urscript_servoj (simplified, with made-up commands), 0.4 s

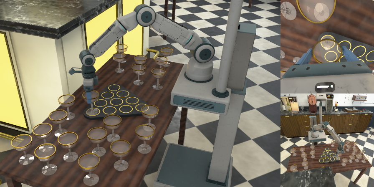R joints -26 52 10 77 -10 51 18, 584 331 125, 1 1 -100, 35 -94 0, 97. Torso joints 595. Base. Camera -89 1542 1015, 26 -80 -54, -95 -31 1
servoj([-0.4557, 0.9072, 0.1799, 1.3473, -0.1803, 0.8946, 0.3227])
rq_move(31)
set_torso([0.595])
set_base([0.000, 0.000, 0.0000])

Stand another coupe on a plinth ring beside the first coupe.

servoj([-0.4551, 0.8886, 0.1819, 1.3450, -0.1773, 0.9153, 0.3211])
